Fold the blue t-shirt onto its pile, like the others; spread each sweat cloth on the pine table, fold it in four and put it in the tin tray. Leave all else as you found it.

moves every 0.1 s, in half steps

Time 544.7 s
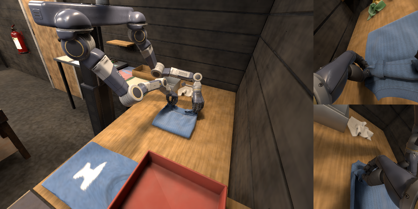C533 R532651488502600501584497555000t516543622i521558626m504554624r488550622l472552609e471589405 L575651468500600497495503600001t516458622i520441626m504442625r487446622l472446610e504596517

R498508500 L498508500
hold
hold
hold
hold
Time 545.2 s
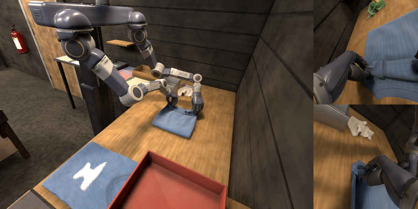C533 R533652488502600501584497555000t516543622i521558626m504554624r488550622l472552609e470589405 L575652468500600497495503600001t516458622i520441626m504442625r487446622l472446610e504596517

hold
R496498497 L496498497
hold
hold
hold
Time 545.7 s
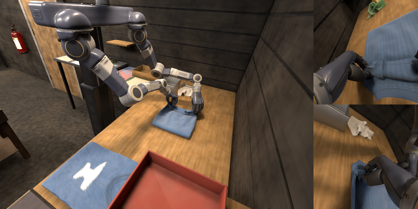C533 R532652488502600501584497555000t516543622i521558626m504554624r488550622l472552609e470589405 L575652468500600497495503600001t516458622i520441626m504442625r487446622l472446610e504596517

R499510504 L499510504
R502522509 L500520508
R502518509t501511496i499489496m500498499r500502500l500502500 L502516509t501490496i500510496m500504498r501500500l500498500
R501510506t500499500i500497498m500503500r500507500l500506500 L503510507t500502501i501503499m500499500r500495500l500494500
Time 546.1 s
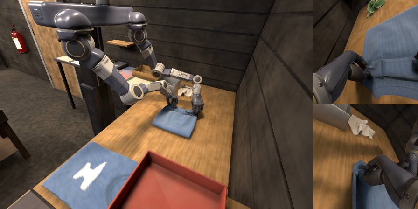C533 R533656490502600501584497555000t516543622i521558626m504554624r488551622l472553609e471589408 L576656469500600497495503600001t516458622i520441626m504442625r487445622l472444610e504596516

R502506509t499488502i500505500m500509501r500513501l500511500 L502506509t499511502i501497500m500495500r500491500l500491500
R506504513t499490502i500502499m500506501r500508500l499508500 L503504515t499511502r500492500l500492500
R508502520t499484502i500509500m500510501r500509500l500507500 L508504522t499515501i500491500m500492500r500492500l501493500
R509504526t500490501i500504500m500504500r500504500l500505500 L511502527t500506501i500496500m500497501r500497500
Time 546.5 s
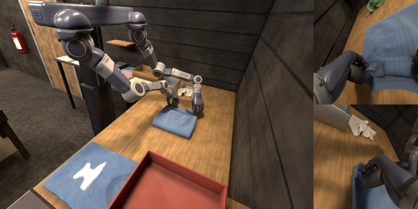C533 R535657492502600501584497555015t515532624i521562625m504562625r488562622l472563609e472587412 L577657472500600497495503600017t515469624i521437625m504437625r487436622l472435610e506595517

R512504531t500487500i500507500m500507500r500507500l501508500 L514502531t500506500i500493499m500495500r500495500l500494500
R516500534i500502500m500503500r500504500l500505500 L516500534i500494500m500496500r500496500l500495500
R515498536t501493499i500504500m500504500r500505500l500505500 L515498536i500494500r500496500l500496500
R513496535t502495499i500504500m500504500r500504500l500505500 L515494536t500503500i500494500m500496500r500496500l500496500
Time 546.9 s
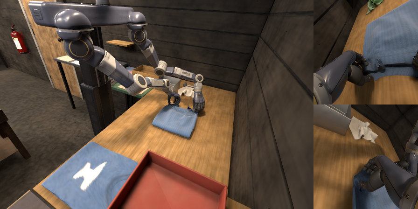C533 R539657501502600501584498555035t514518624i521568625m504568625r488569622l472571609e474582422 L581657481500600497495503600030t515475624i521428625m504431625r487431622l473429610e509592518

R512482531 L513482529t500503500
R510466522t501497500i500504500m500504500r500504500l500504500 L510468522t500504500i500498500m500496500r500496500l500496500e511484516
R504450511t500502500 L504450513i500501500e504488519
R498440502t500503501i500502500m500502500l500502500 L500440502e499494516
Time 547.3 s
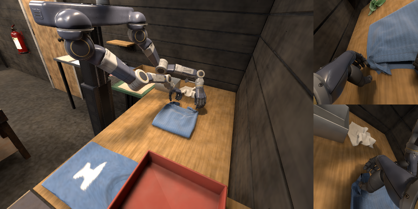C533 R541649506502600501584497555041t515516624i521573625m504573625r488574622l472575609e476578427 L584649485500600497495503600038t515479624i521426625m504427625r487426622l473425610e511589522

R492452490500506500500t500504501 L493454493t500501500
R488468479500512502500i500501500m500501500r500501500l500502500 L492472488502502500500t500502500i500500501m500499500r500499500l500499500
R481470470500518502500m500501500 L493476482502504500500
R477464463500524502500t499499500i500502500m500502500r500502500l500502500e501510462 L492470476502506500500t500502500i500499500m500499500r500498500l500498500
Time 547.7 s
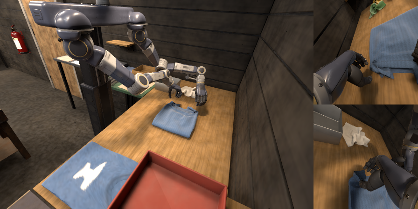C533 R538641501502600501589498545040t516519625i521574625m504574625r488575622l472577609e477580420 L583642482500600498497502600040t515481624i521426626m504426625r487425622l472424610e510589523

R474460456498530502500 L490466469502508500500
R472462454498532502500 L488466469502508500500
R481476472500520502500 L489478482
R492492490 L495490495
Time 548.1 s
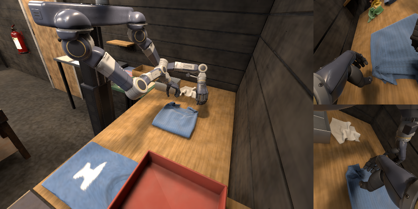C533 R534635493501600501596499529042t515518625i521575625m504575625r488576622l472578609e476583413 L581637477500600499501501600041t515481624i521425625m504425625r487424622l472423610e511589522

L498498500
R498500500498500500500
hold
R496498499
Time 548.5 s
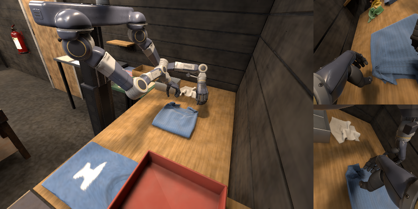C533 R534635493501600500596499529042t515518625i521575625m504575625r488576622l472578609e476583413 L581637478500600499501501600041t515481624i521425625m504425625r487424622l472423610e511589522

hold
hold
R486492479500514500500t500499500i500501500m500501500r500501500l500501500 L493488484500502500500t500501500i500499500m500499500l500499500
R475488460502530502500 L488478469500506500500i500498500m500498500r500499500
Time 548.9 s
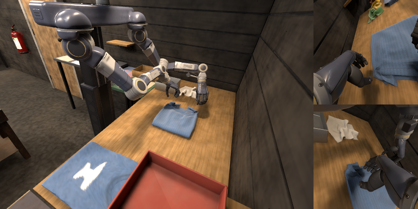C533 R533634490500600500598500521043t515518625i521576625m504576625r488576622l472579609e475583412 L581635475500600499502501600042t515482624i521425625m504425625r487424622l472422610e511589522

R470488453504536503500 L485480462502510498500
R468492453502536502500 L483486460504510499500
R468494455502534502500 L483490460504510501500
R468494455504534503500e485516483 L484492458504510503500
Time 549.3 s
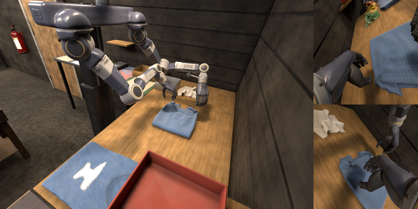C533 R526632481499600503600501495044t515518625i521576625m504576625r488577622l472579609e471589408 L578633467500600502510498599044t515482624i521423625m504423625r487423622l472422610e513589519

R470496455504536503500 L484494458504512503500
R470496457503536505500 L484494456504512503500
R467496459503534505500 L483494454504510503500
R467496459502534502500 L481494453506510501500
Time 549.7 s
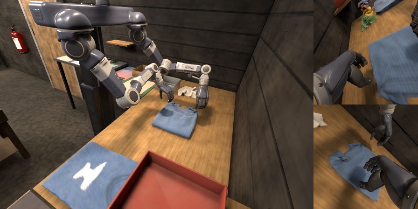C533 R520631471498600507595504468044t515518625i521576625m504576625r488577622l472579609e466592405 L574632457498600505519496598044t515482624i521423625m504423625r487423622l472422610e516587515

R469498459502534502500 L481494453506512501500
R471498462504534503500 L481494453504512503500
R473498462504536503500 L481496453504512503500e518486479
R474498464501536504500 L478498455504512501500e518486479
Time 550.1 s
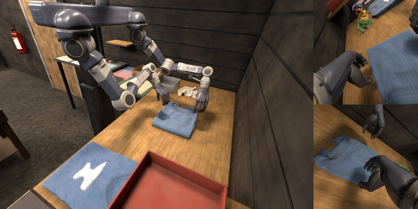C533 R514631463498599510582507444044t515518625i521576625m504576625r488577622l472579609e461596404 L571631447497600509528492596044t515482624i521423625m504423625r487423622l472422610e520585510

R476498465501534504500 L480496455504510501500
R478498467504534503500 L478496455504510503500
R480500468504534501500 L478498457504512503500
R481500470504534501500 L478498457504512501500
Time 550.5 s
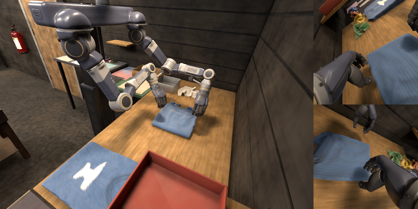C533 R510631456499599513565510425044t515518625i521576625m504576625r488577622l472579609e457598403 L566631437496599513536490593044t515482624i521423625m504423625r487423622l472422610e523583504

R483502470504534501500 L476500457504510501500
R483504470504534499500 L474506456506508501500t500501500l500499500
R485506471504534499500e489506494 L474510456506508499500
R487508471504534499500 L472512454504508499500
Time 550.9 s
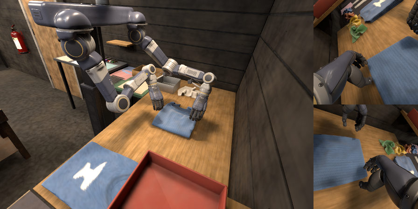C533 R507632450504599516543513411044t515518625i521576625m504576625r488577622l472579609e454600403 L561633428497598517542486589044t514483624i521423625m504423625r487423622l472421610e525581497

R489510471504534499500 L472516456504508499500
R489512475504534499500t500499500i500501500m500501500r500501500e466516516 L474518458506508499500r500499500
R489514475504534499500e456518526 L475520460506508499500
R489518475504534499500e464514519 L476524465504508499500
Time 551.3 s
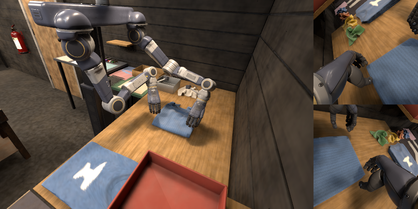C533 R505635444509598518518517403045t515517625i521577625m504577625r488577622l472579609e447603406 L556637419498598522548482586044t514483624i521423625m504423625r487423622l472421610e525580489

R492520476504536499500e478508510 L479526469504508499500
R494522476505536497500l500501500 L483526474504506499500
R494526478505534497500 L485530481504504501500
R494528480504534499500 L489534486
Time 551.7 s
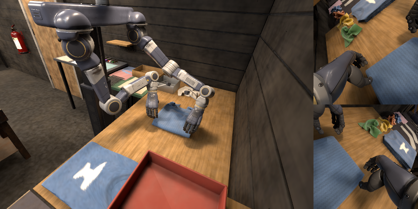C533 R504641439516597519492520402045t515517625i521577625m504577625r488578622l472580609e443604407 L553644414499597525552479583044t514483624i521423625m504423625r487422622l472421610e524579482

R495538485502530500500 L490534490
R498548487500526500500 L491534494
R500546492500520500500 L492528498
R499536496500514500500 L496520499
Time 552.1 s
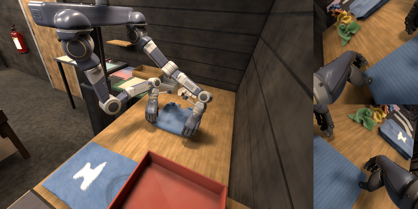C533 R505649436518597516475521405045t515517625i521577625m504577625r488578622l472580609e442605407 L552651412499597525551479583044t514483624i521423625m504423625r487422622l472421610e523580478

R496520497500508500500 L498510500
hold
R498500500
hold
R498502500 L498500502
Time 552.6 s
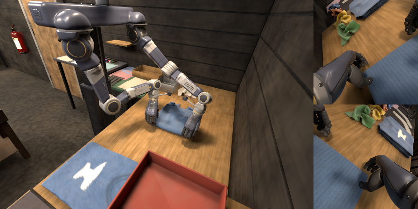C533 R504652436519597516472521406045t515517625i521577625m504577625r488578622l472580609e442605407 L552652412499597525551479583044t514483624i521423625m504423625r487422622l472421610e522580478

R500514500494500501500 L497514504496502501500
R502530500489500502500 L497530506489502506500
R502534502487500504500 L499534506488500508500
R500528502487500504500 L499528504489498506500
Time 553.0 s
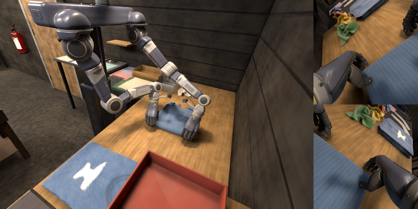C533 R505658436517598509471514405045t515517625i521577625m504577625r488578622l472580609e444604409 L552658413495598519553486584044t515483624i521423625m504423625r487422622l472421610e522580476

R498518500 L498518502493500503500
R498510500 L496510501
R498506500 L498502500
L498502500
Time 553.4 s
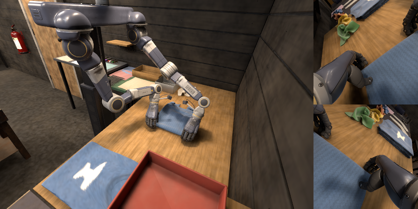C533 R505660436517598506471511405046t515516625i521577625m504577625r488578622l472580609e446603410 L552661413494599516553490584045t515483624i521423625m504423625r487422622l472421610e521580474

Lm500499500
hold
Rt500501500r500497500l500497500 Lm500499500r500503500l500502500
R496502499t500506499i499498500m500499500r500494500l500494500 L496500501502500498500t500495500i500502500m500501500r500506500l500506500
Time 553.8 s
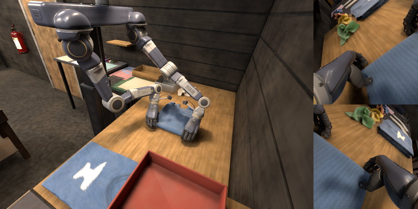C533 R505660436516598506471511405045t515517625i521577625m504577625r488576622l472578609e446603410 L552661413494599516553489584045t515484624i521423625m504424625r487424622l472422610e521580474

R496502497504500499500t501512498i499495499m500497499 L496500499t500489499i500506500m500503500
Rt501520496i499490499m500495499 L496500499504500499500t501480496i500510498m500505499
R497500495504500499500t501520495i500490498m500494499r500498500l501498500 L494500499505500497500t501479495i499511498m500506499r500503500l500502500
R495500495504500499500t502523493i500487498m500492499r500497500l501497500 L494500497505500497500t502477493i499512497m500508498r500504500l500504500
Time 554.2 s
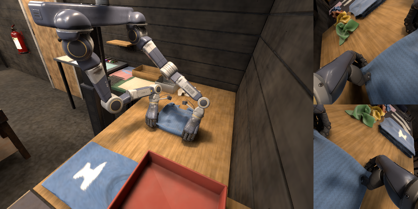C533 R505661436517598510471514405019t516535621i521567624m504572624r488571622l472573609e444604409 L552661412496598519552486584019t516466621i521434624m504429624r487429622l472427610e521580474

R495500495505500497500t501517495i500489498m500492499r500495500l500495500 L494500497505500497500t501483495i500510498m500508499r500505500l500505500
R496500497505500497500t501512496i500491498m500493499r500495500l500495500 L494498497505500497500i500509498m500507499r500505500l500505500
R498500498506500499500t500508498i500491498m500494499r500494500l500494500 L496498499505500497500t500492498i500508499m500505500r500505500l500505500
R496500497506500499500t500506498i500492498r500495500l500495500 L496498499505500497500m500505500r500505500l500505499
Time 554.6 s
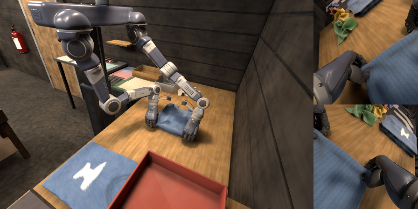C533 R505661435519597513472518406005t517543619i521563624m504565623r488566622l472568609e442605408 L551661412498597522552482583006t517458620i521438624m504436623r487435622l472433610e521580473

R496500497504500499500t500508498i500491498m500495500r500496500l500496500 L496498497505500497500t501491497i500509498r500504500l500504499
R496500497504500499500r500497500l500497500 L496500497t500492497m500505499r500504500l500504500
R496500497505500497500t500510496i499490497m500495499r500497500 L496500499505500497500t501489496i500510497m500505499r500503500
R496500497505500497500t500512495i499488496m500494498r500496499l500497500 L496500499505500497500t501488496i499510497m500505499r500503500l501502500
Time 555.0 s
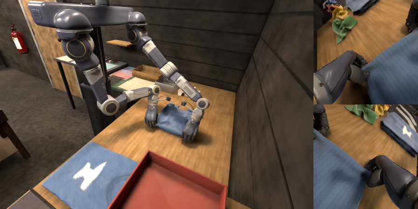C533 R504661435520596517472522407004t517543620i521562624m504562624r488561622l472563609e439605407 L551661411500596526552477583004t517458620i521439624m504438624r487440622l472438609e521579472

R498502498504500499500t500511496i500489497 L496500497505500497500m500505499l501502500
R498502498t500510496 L496500499t500489496r500503500l500502500
Rt500509497i500490497m500496499r500498500l500499500 Lt500492498i500509498l500502500
Rt499507497i499491497l500499500 Lt500494498i500507498
Rt500510497i499490497r500498500 Lt500492498i500508498r501502499l500502500
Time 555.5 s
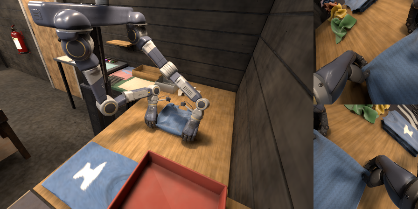C533 R504661434520596519472524407004t518542621i521561625m504561625r487559622l472560609e438606406 L551661411501596528551476582004t517459622i521440625m504440624r487443622l472442609e521579471

Rt500514494i499487496m501494498l500499500 Lt500489496i499510497m500505499
Rt500516494 Lt500486494i499512496m500506498
Rt501517493i500486495m501493498r500498500l500498500 Lt501482492i499514495m500507498r500502500
Ri500485495 Lt501481491m501507497l500501500
Rt501517492m500493497r500497500
Rt500518492i499484494m500492497l500499500 Lt501481491i500515494m501507497r500502500
hold
Lm500508497
Ri499483494r500498499l500499500 Ll500501500
Lt501480491
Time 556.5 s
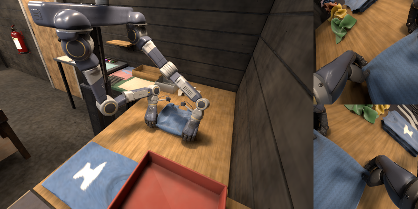C533 R504661434520596519472524407003t518543622i521561626m504560625r487556622l472557609e438606406 L551661411501596528551476582003t517459622i521440625m504441625r487445622l472444609e521579471

hold
Rt501519491m500492497
Rr501498500 Li499516494
hold
R498500502l501499500 L498498502r500502499
R497496504r500498499 L498494502
R499490504502500498500 L500488500
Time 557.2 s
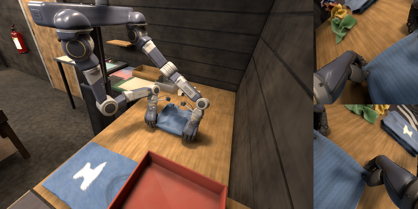C533 R504660434520596519472524407002t518543622i521561626m503559625r488555622l473556609e438606406 L551660411501596528551476582003t517458622i520440625m504441625r487446622l472444609e521579472

R499482504 L500482500502500498500
R500478502502500498500 L498476502
R499474504504500499500i499483494 L498472502502500498500m500508497e511494514
R497468504504500499500t501520491m501493497 L499468504503500496500
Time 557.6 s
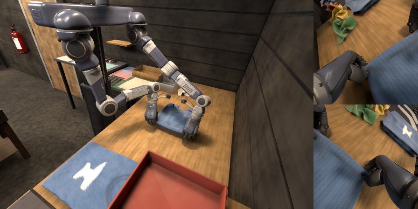C533 R504656435521595521472527408002t518543622i521561626m503558625r487555622l473556609e438606406 L551656411502596529551474582003t517459622i520440625m504441625r487446622l472444609e522579474

R500464502504500499500 L499462504505500497500
R500460502504500499500r500498500 L499458504
R501454504504500499500i500482494m500492497l500499500 L500454502504500499500t501479491
R501454504t501521490 L499452504
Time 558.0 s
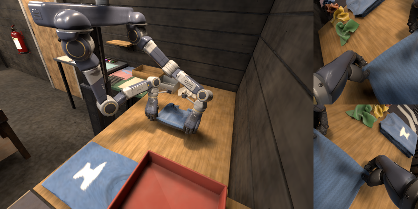C533 R505645436522594524473530409002t518543622i521561626m504558625r487554622l473555609e439606406 L552646412504594533551470581003t517459622i520440625m504442625r487446621l472444609e524578478

R500464502502500500500 L500462502l500501500
R498476502i499482493r500498499 L500476502i500517494r500501500
R498482502m501492496l500499500 L498482502m501508496
R498484502t500522490 L498482502500500498500t501479490
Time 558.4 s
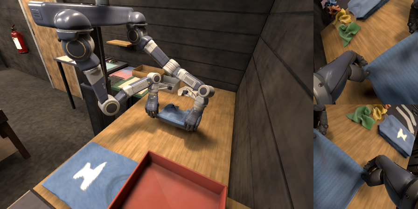C533 R505640436522594525473531409002t518542622i522560626m504558625r487554622l473554609e440605406 L552640413504594533551470581003t517459622i521440626m504442625r487447622l472445609e525577479

R501480504500500498500e502498511 L498482502t501478490m501509496r500501500
R503478505e489500535 L498482502l501501500
R500480502e476500550 L498480502
R496482499e472498558 L498478502r500501500
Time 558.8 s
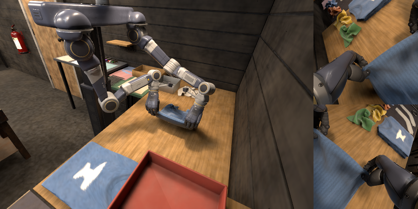C533 R506636437522594525473531409002t518542623i522561626m504558625r487553622l473554609e438605413 L552636413505594533551469581003t518459623i521440626m505442625r487447622l473446609e526576481

R498478500e479496557 L500476502
R498476502e484492552 L500474502
R498476500e489490547 L500474502
R500472500e492486553 L500470502
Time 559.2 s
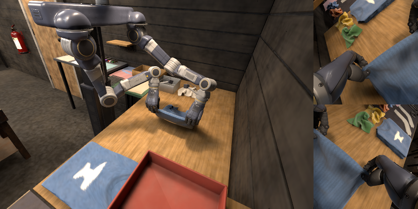C533 R506631437523594526473531409002t518542623i522561626m504558625r487553622l473554609e434604424 L552632413505594533551469581003t518459623i521440626m505442625r487448622l473446609e527575482

R499458504498500502500e492476572 L499456504500500502500
R499444506e494466580 L499442504
R499442506e499462577 L501438504i499517493
R499442504498502500500e502460572 L501440504498498502500
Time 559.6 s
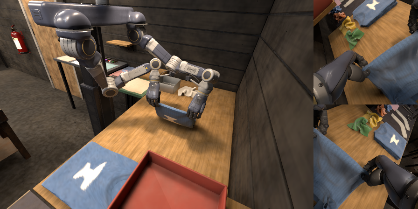C533 R506619438522594525473530409002t518542623i522561626m504558625r487553622l473554609e432597441 L553619414504595532551470581003t518459623i522440626m505442626r487448622l473446609e530572483

R500442502496500501500e506458564 L499442504
R500450502e509462549 L500450502
R500474500e505480525 L498472500i498517494
hold
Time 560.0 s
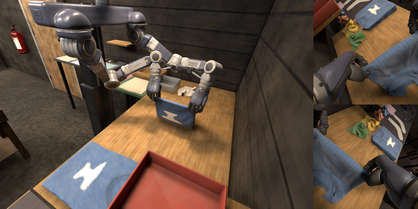C533 R506611438521595523473528408002t518542623i522561626m504558625r487553622l473554609e433590451 L553611415503595531550471582003t518459623i522440626m505442626r487448622l473446609e532569483

hold
R496498499 Li498517493
Lt501477489r500501500
hold
Li498517493
R498498500
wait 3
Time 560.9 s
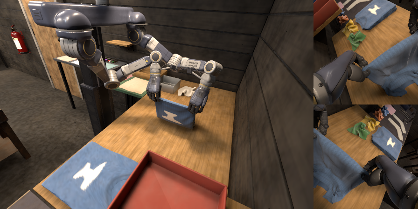C533 R506611438521595523473528408002t518542623i522561626m504558625r487553622l473554609e433590451 L553611415503595532550471581003t518459623i522441626m505442625r487448622l473446609e532569483

hold
hold
R498474500498500500500e506480522 L498472500498500500500
R498448500e510460541 L500448500496500501500
R498436500496498501500e512454545 L501436504496498501500
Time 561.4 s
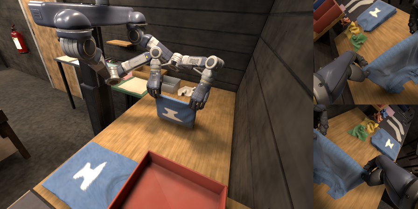C533 R507603438521595522473527408002t518542623i522561626m504558625r487553622l473554609e434586455 L554604415502595530550473582003t518459623i522441626m505442626r487448622l473446609e533568484

R497436495494494501500e513454539 L503434507495494503500
R498434489491490502500e514458533 L505432507493490505500
R499434485489488502500e515462525 L507432507493488505500
R497438483489484502500e512464523 L510436512491484504500
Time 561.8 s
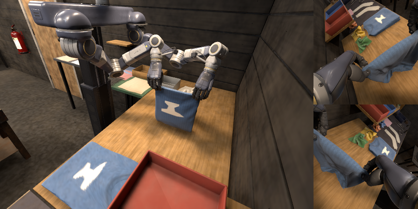C533 R507591436518597518479522405002t519542622i522561626m504558625r487553622l473554609e437576463 L555591416498597525546478586003t518459623i522441626m505442626r487448622l473446609e535563485

R497442483489482502500e505460525 L509440514489482504500
R497448483490482500500e499460526 L509450514491482504500
R500456482490482500500e498466522 L509456514491482504500
R500464478490482500500e502480511 L508462512491480504500
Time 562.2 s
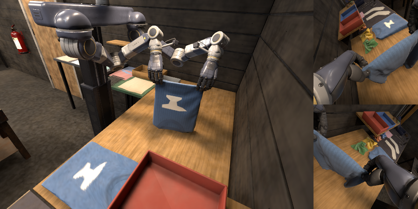C533 R507578432514598512494513401002t519543622i522561626m504558625r487553622l473554609e437568468 L558578420491598516532488594003t517459623i522441626m505442626r487448622l473446609e537562490

R501468476490480500500 L508466510493480503500
R501470472490480500500i498481493 L509470508493480503500
R502472468490478498500 L509472508491478502500
R503474464492478498500 L507474507492476500500
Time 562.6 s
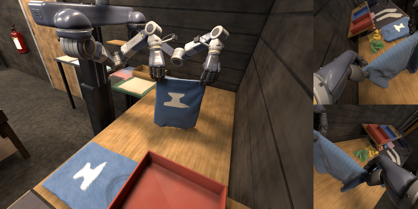C533 R508572425513599507511506401001t519543622i522561627m504558625r487553622l473554609e439567468 L561572422487599508516494599003t517459623i522441626m505442626r487448622l473446609e537562493

R505474462492476498500 L507474507492476500500
R506476460491476496500 L505474505492476500500
R506478458491476496500 L505478505492474500500m500510496
R508480457493474497500 L503480505492474500500
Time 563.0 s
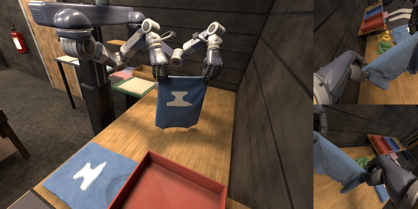C533 R510567416513599504529500404001t520543622i522561627m504558625r487553622l473554609e442568467 L562567423486599499497501600003t517459623i522441626m504441626r487448622l473446609e536564497

R510482457493474497500 L503482505492474498500e498508520
R510484459493476497500 L501484504494476499500i498518493l500501500
R510486461494476497500r500499500 L499484504494476499500
R512488462494476497500 L497486504492476498500
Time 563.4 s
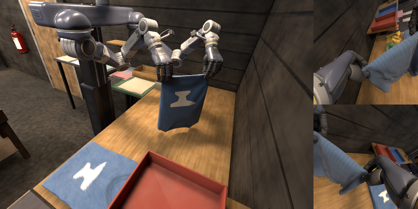C533 R514564407515599502547495412001t520543622i522561627m504557625r487553622l473554609e447567466 L563564423488599491478506597003t516459623i521441626m504442626r487448622l473447609e535566500

R512488460494476497500 L497490504494476499500
R512490462495476495500 L497490504494476497500
R513492464495476495500 L495492503494476497500
R515492464495476495500 L493492503496476499500
